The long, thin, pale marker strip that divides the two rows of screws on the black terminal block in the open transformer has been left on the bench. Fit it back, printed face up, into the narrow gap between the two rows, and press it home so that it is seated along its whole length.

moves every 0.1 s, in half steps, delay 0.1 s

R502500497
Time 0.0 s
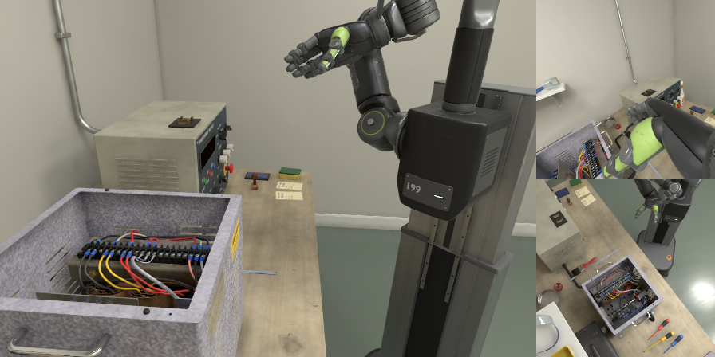C524 R517519434431557455448504585084t516498613i525600610m507602614r489602610l471598591e560511506

Ri499500500m500499500
Ri497500500m499483499r499492502l500498501
R499498497i495500500m499459487r498467499l501481506
Ri494500499m500452466r499447479l502457498
Ri495500499m500469463r500456457l503450476
Rm501488471r501479457l503468463
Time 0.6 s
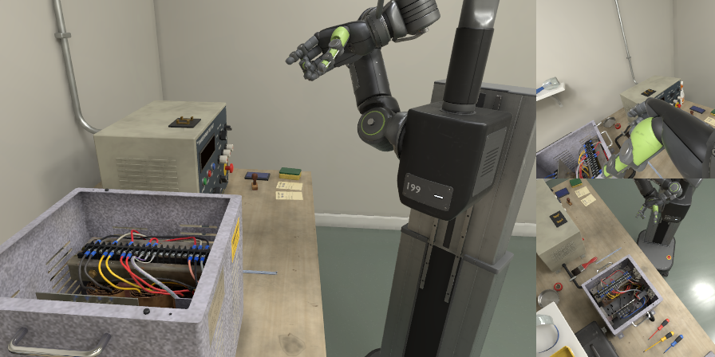C524 R517519434431557455448505585063t516498613i519600609m505555592r487556600l472565595e560511506

Rm501497489r501498474l501490471
Rm500499495r500501491
Rm500500497r500500497l500500495
hold
hold
hold
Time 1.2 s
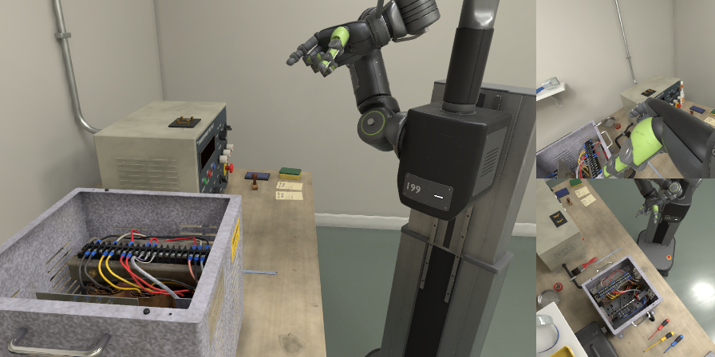C524 R517519434431557455448505585061t516498613i517600609m506550571r488546564l474544558e560511506

hold
R481506499485496497500t500505500i499492500e461522515
R460512502466490494500t500509498i501484491e431550533
R442518511444490483500t500512493i502483488
R439520519429490476500t501512489i502489490
R444520525425494471500t502513486i501491496
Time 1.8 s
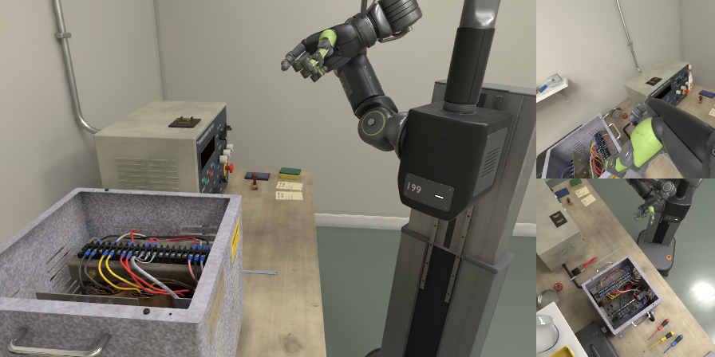C524 R511520434437549440445526579043t516507612i518583602m506550571r488546564l474544558e549520512

R454520525429496469500t502511490i501491499
R459520528429498466500t501510494i501495500
R461520532428498463500t500509498i500496500
R460524538426498459500t500502498i500498499r500500499e454654454
R460526545426500459500t501508497i501491497m500500498r500500498l500500499e501632474
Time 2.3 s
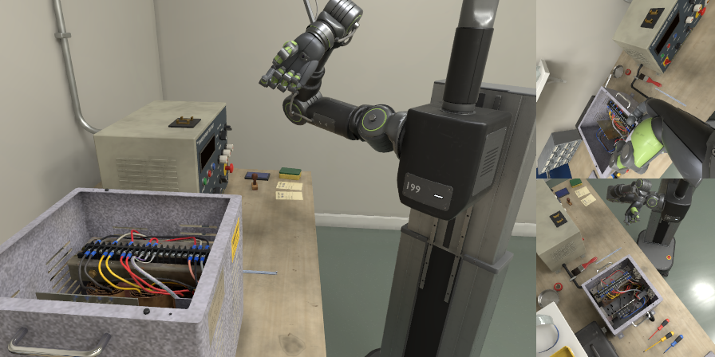C524 R499525442450516415458581540021t518524598i520573598m506550571r488546564l474544558e523559510

R462526559421500456500t500501500i500499500m500500499r500501500l500500501
R465526566418500457500t500502501m500500501r500500501l500500501
R465528559420498460500m500500501r500500501
R467530555424498466500
R471532557425498468500i500501500
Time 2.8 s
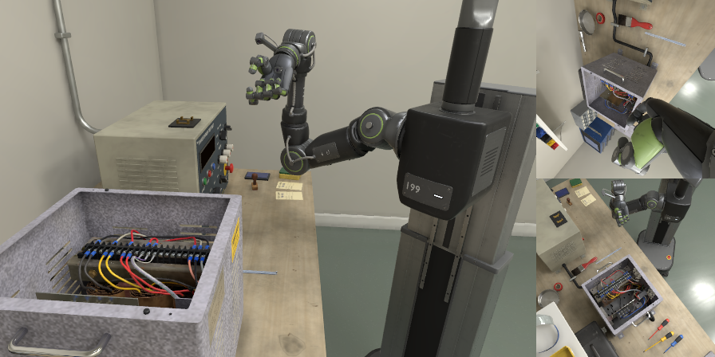C524 R489531456450475417492597475016t519528597i520571598m506550571r488546564l474544558e525591498

R473534564425500468500
R473538569425502471500
R472542570429504473500e532546435
R474546567432506476500e532538439
R476550568431508477500e528530437
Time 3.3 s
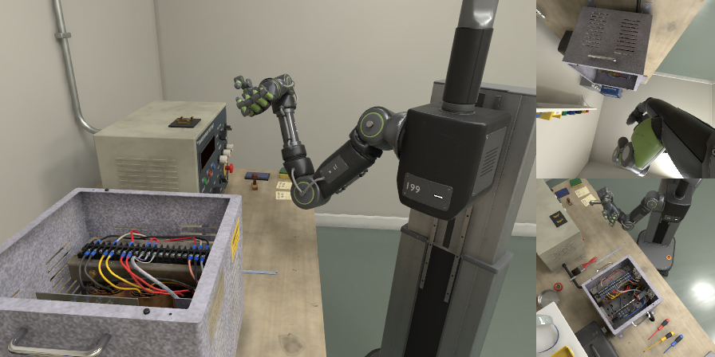C524 R480540475437441450515554417016t519529597i520572598m506550571r488546564l474544559e533610476

R479554570430508479500e523524434
R480556569430510482500e523516434
R484558566427510482500e522510433
R486558563426512484500
R490560558426512488500
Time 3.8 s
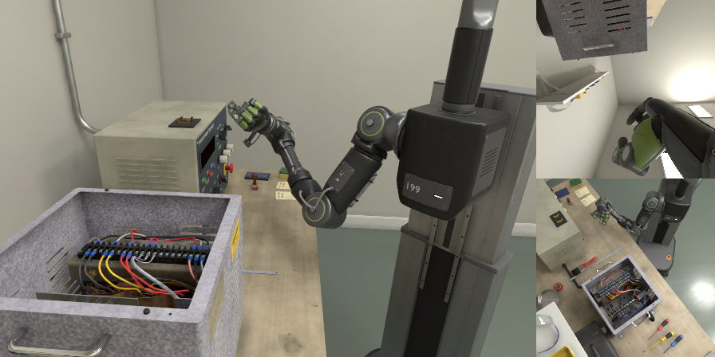C524 R475553493425435491513499401016t519529597i520572598m506550571r488546564l474544559e538614462

R494560552426512491500
R496560545424514492500e514482422
R499560538421514492500e515474418
R501560527421514495500e514464415
R502562518420512497500e513454412
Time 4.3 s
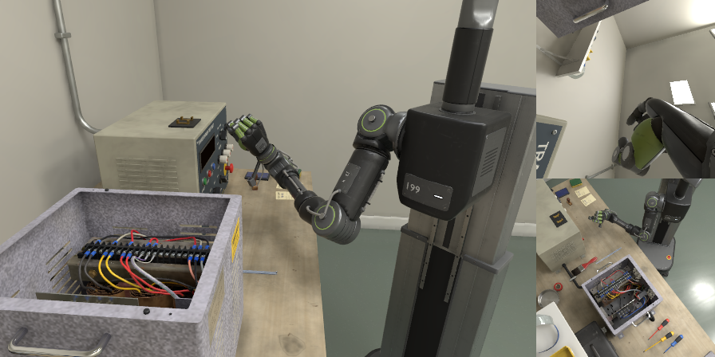C524 R473570508420453539500436423016t519529597i520572598m506550571r488546564l474544559e542610443

R502564508417512497500e503432410
R502566501417514497500e481402410
R503568492416514496500e465372416
R502570482416512496500e459356436
R502570475418512495500e460350459
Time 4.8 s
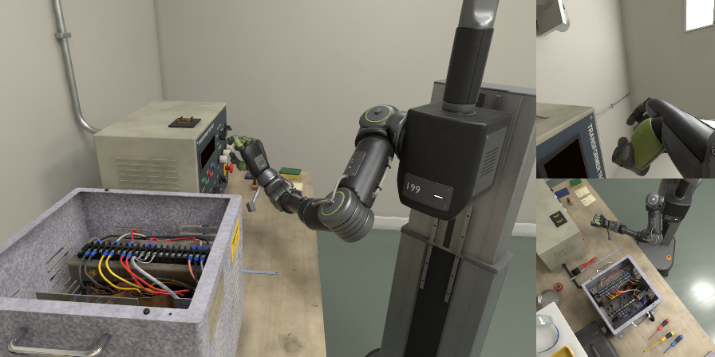C524 R473588511425496567492401485016t519529597i520572598m506550571r488546564l474544559e540590421

R501572470417514494500e457340485
R504572466417514494500
R503572461418514495500e461354532
R504570455422516493500e460364552
R502570451422516493500
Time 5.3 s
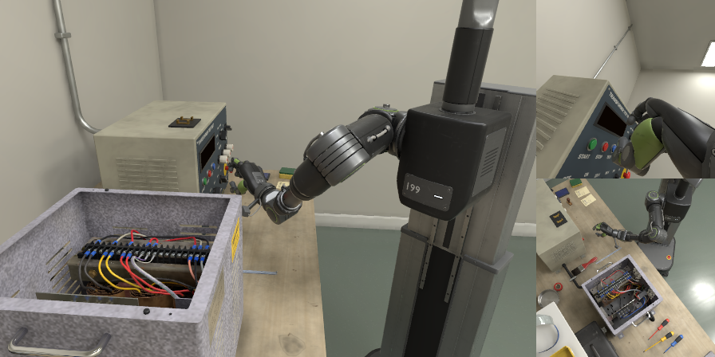C524 R474609503434546559491417555016t519529597i520572598m506550571r488546564l474544559e531554418

R504572447424518492500
R507576440420520489500
R507570440425520490500
R506562448435520489500
R505548460448516491500
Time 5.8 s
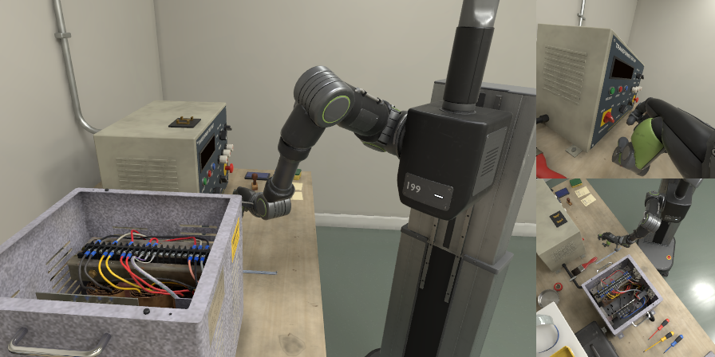C524 R475629487446580525500471596016t519529597i520572598m506550571r488546564l474544559e526532431

R504532469463512494500
R505518479479508495500
R502508489489502498500
R502502497496500499500
hold
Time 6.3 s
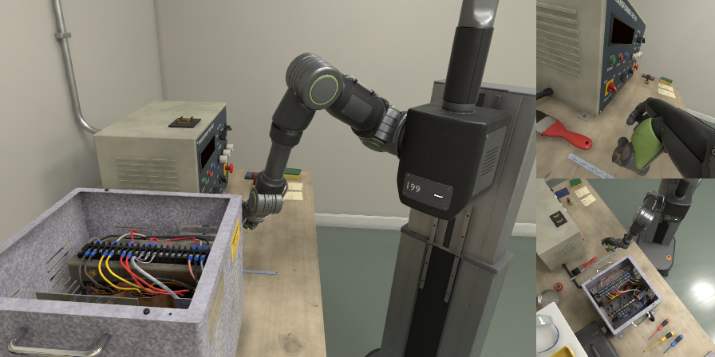C524 R476637480451587505509499600016t519529597i520572598m506550571r488546564l474544559e522527439

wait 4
R503498499
hold
hold
R503498499
hold
hold
R504514493497502498500
R509536487495502494500
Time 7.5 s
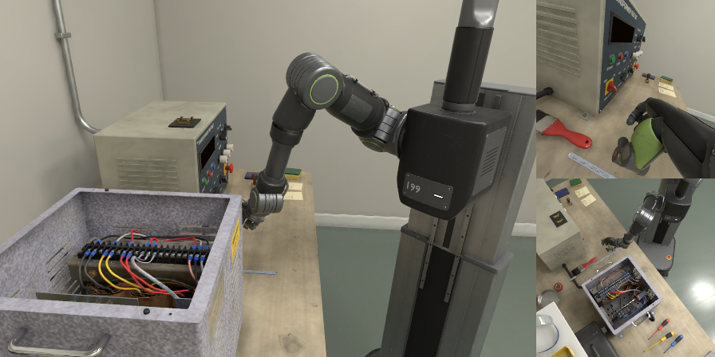C524 R476637480451587504509500600016t519529597i520572598m506550571r488546564l474544559e522527439

R513560480490504490500
R519576476487504491500
R522586471483506489500e473558501
R522586471485504487500
R516570477488504489500
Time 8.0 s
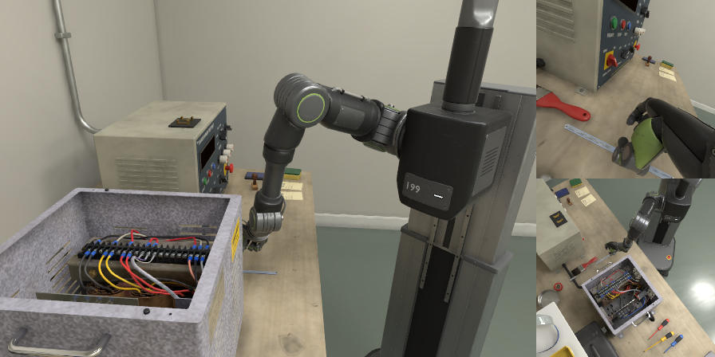C524 R480655474459591497513510599016t519529597i520572598m506550571r488546564l474544559e517537440

R511550488492502494500
R507536493
R505530496
R502522497
R501516498
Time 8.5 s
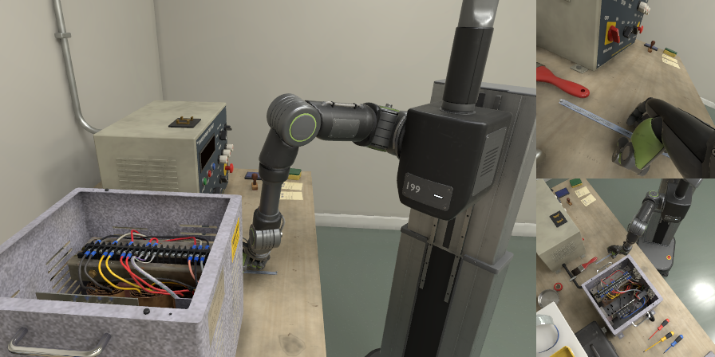C524 R482668471463592493515514598016t519529597i520572598m506550571r488546564l474544559e513548441

hold
R501506498
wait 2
Ri499502502
hold
Ri499503503
hold
Ri499503503
Rt500505500i500496501
hold
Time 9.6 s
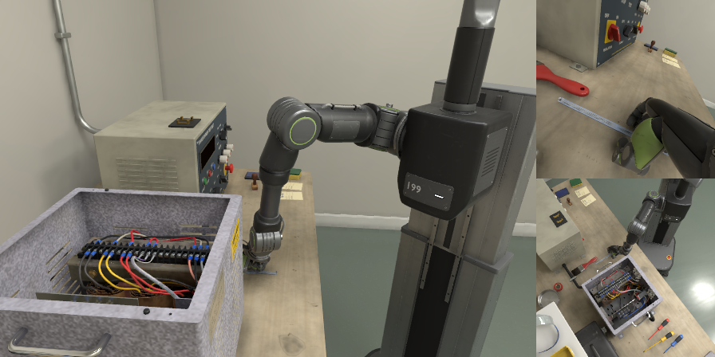C524 R482668472462592494515513598016t519529597i521571597m506550571r488546564l474544559e513549441

Ri500496500
Rt500503500i501496500
Ri501496500
Rt500502500i501496500
Rt500502500i500496500
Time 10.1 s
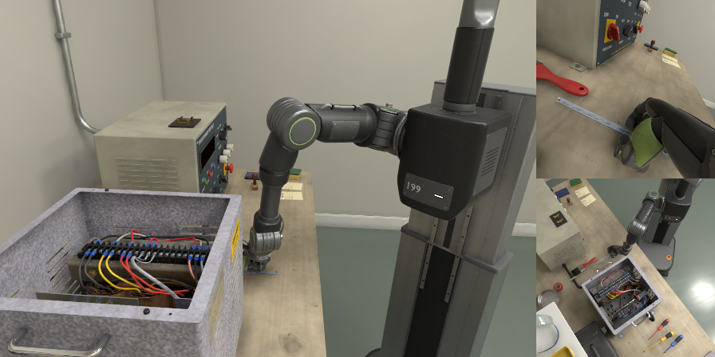C524 R482668472462592494515513598007t519534598i522565596m506550571r488546564l474544559e513549441

Rt500503500i500496500
Ri500496500
Ri500496499
Rt499504500i500496499
Ri501496499
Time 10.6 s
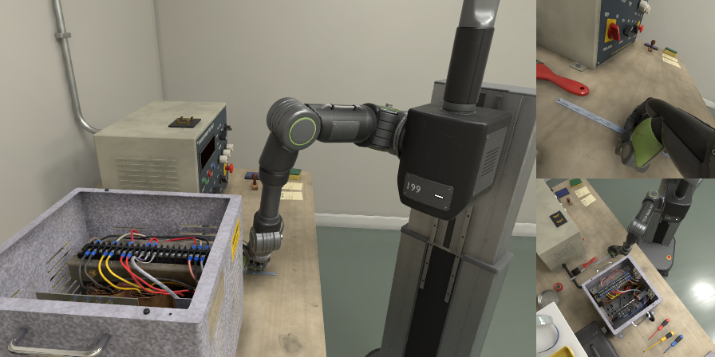C524 R482668472462592493515513598002t519537597i522560596m506550571r488546564l474544559e513549441

Rt500501499i500499499l500500499
Rt500502498i500497498m500500498r500500498l500500498
Rm500500497l501500498
Rr500500498l501500498
Ri500498500m500500497r500500498l501500498
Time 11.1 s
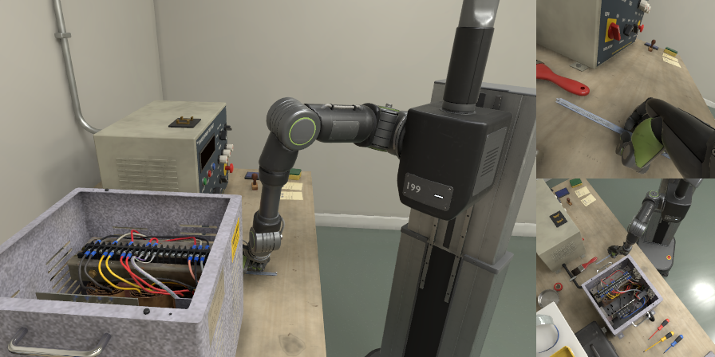C524 R482669472462592493515514598001t519537597i522560595m506550569r488546562l474544557e513549441

hold
Rm500500497r500500498l500500498
R501500498
R501492498r500500498
R501480498
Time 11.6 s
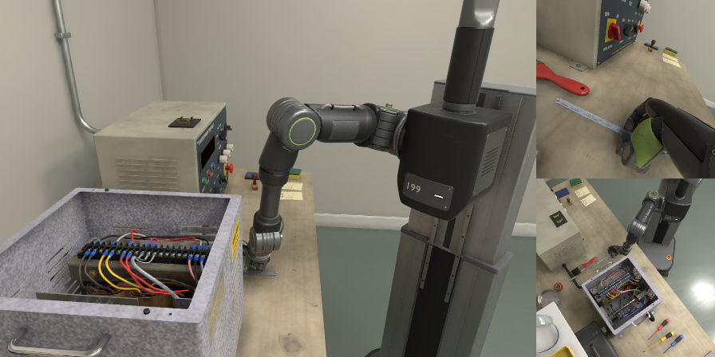C524 R482668472462592493515513598001t519537597i522560596m506550565r488546560l475544554e513549441

R499460497r500501498l500501499
R498444496r500501499
R490424493497500508500l500501500
R485406490497500515500m500500501r500500501
R481394485498500518500e546414497
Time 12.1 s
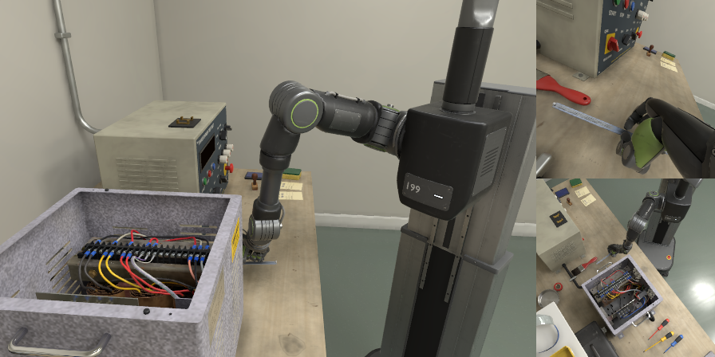C524 R481658471461592492515515598001t518537597i522560596m506550565r488547558l475545553e515539443

R481390482498500518500e550416505
R479390478497500515500t501503499e553418519
R477392473498498513500i500497499e552422530
R478392468500498510500m500500499r500500499e551432539
R479394464503496507500t501504498
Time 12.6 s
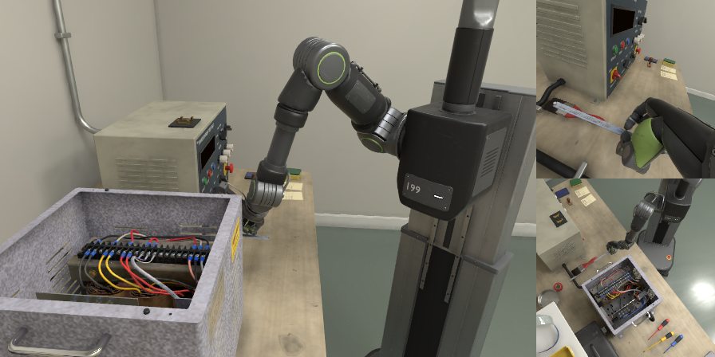C524 R475630466449585489512519597001t518537597i522559596m506550565r488547559l475545554e527517446

R478394458505494503500
R478398458506494502500
R477398455506494502500
R477396453506494502500
R477396448505494503500
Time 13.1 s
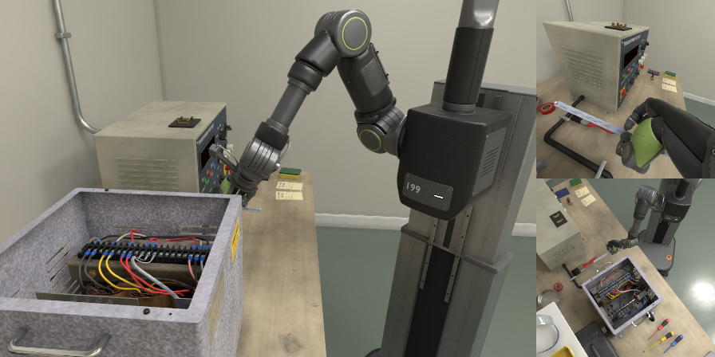C524 R469604456446584490507516598001t518537598i522559596m506550565r488547558l475545553e539505457

R475400444505494503500e524490504
R471408439506494502500
R467414431506494502500
R462426421505500503500
R456440412502508504500
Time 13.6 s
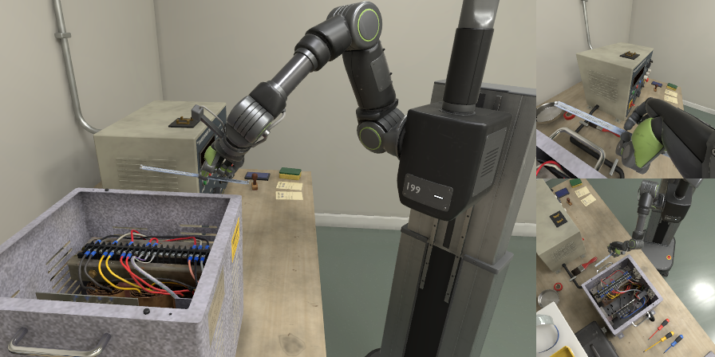C524 R462580442445583491502511599001t518537598i522559596m506550565r488547558l475545553e543503458

R451464404501514503500
R449488400501514503500
R451514404499514502500
R457530413498512499500
R468552433498508489500
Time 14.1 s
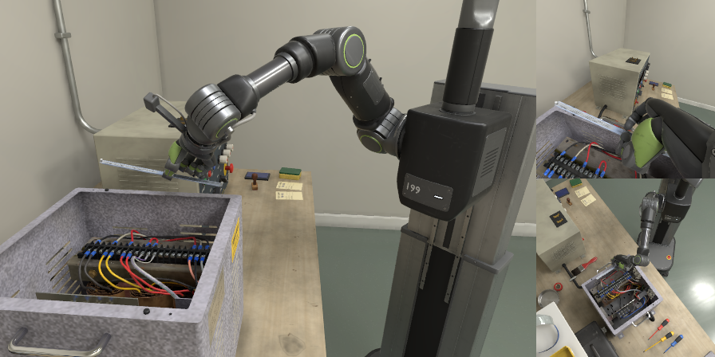C524 R450572419444583498512510599001t518537598i522559596m506550565r488547558l475545553e532516441

R479572452496502478500
R490578476495498472500
R497574491494498474500
R501564496495498482500
R501556498
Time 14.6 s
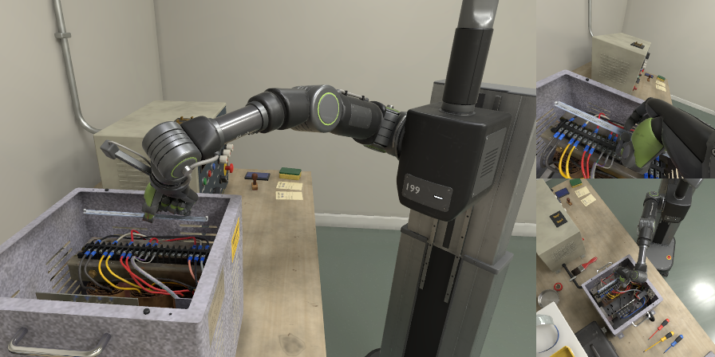C524 R445589408460592497517510598001t518537598i522559596m506550565r488547558l475545553e521541431

R501542498i500499499
R503528499
R503516499m500500501
Rr500500501
hold
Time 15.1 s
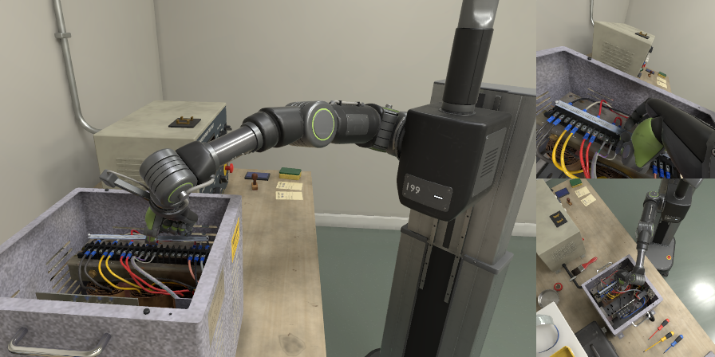C524 R445600408463593496517510598001t518537598i522559596m506550565r488547558l475545553e519547431

hold
hold
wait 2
R502504501
R499510502
R498516503
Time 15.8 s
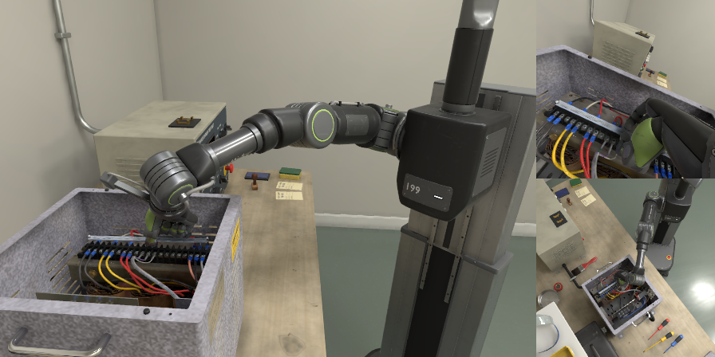C524 R445601408463593496517510598001t518538598i522559596m506550565r488547559l475545554e519547431

R496520502500498500500
R497518501
R500514500
R503508499
R503506499
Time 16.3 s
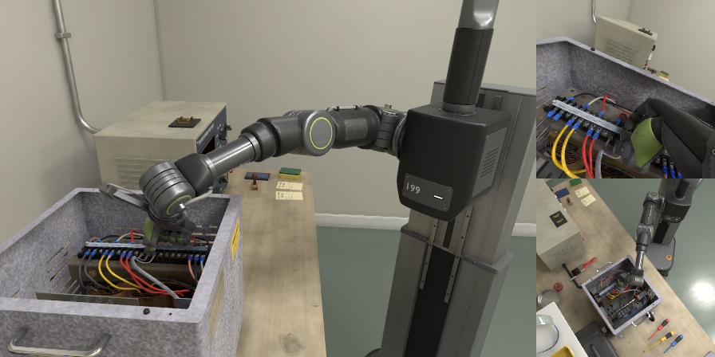C524 R444605408463593496516511598001t518538597i522560596m506550565r488547559l475545554e519551430

hold
R503506499
hold
hold
Ri500497499
Rt501504498m500500499r500500499
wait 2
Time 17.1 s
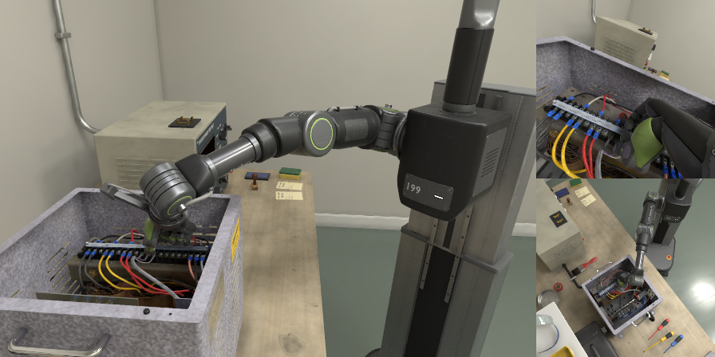C524 R444605408463593496516511598001t518537597i522560596m506550565r488547559l475545554e519552430

R503506499500504500500
R503506499500506500500
R504506501500506500500
R507506500501506498500
R506506502
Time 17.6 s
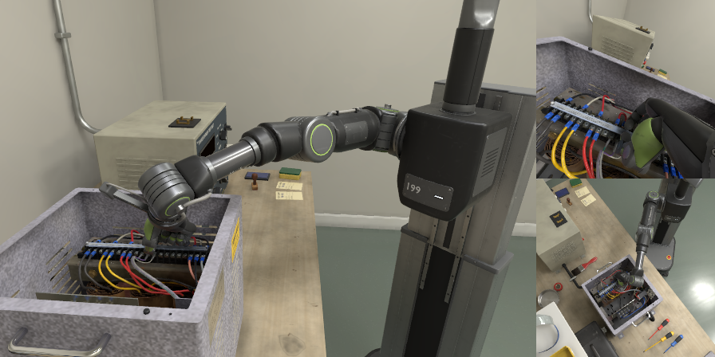C524 R444605408462593497519511598001t518537597i522560596m506550565r488547558l475545554e519554430

R504506501
R503504499500502500500
hold
hold
hold
